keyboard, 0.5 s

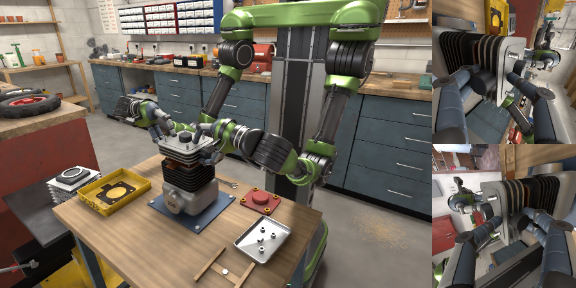R -152 316 717, 69 49 -54, -40 87 29, 34, tips 0 -12 145, 12 39 147, -12 39 147. L -63 318 650, -70 47 53, -37 -88 30, 36, tips 0 12 144, 12 -41 146, -12 -40 146. Base. Camera 549, -2 44 90, 100 4 0

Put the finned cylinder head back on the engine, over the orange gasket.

R> f10 w1 x15 L> d3 f10 s3 x15
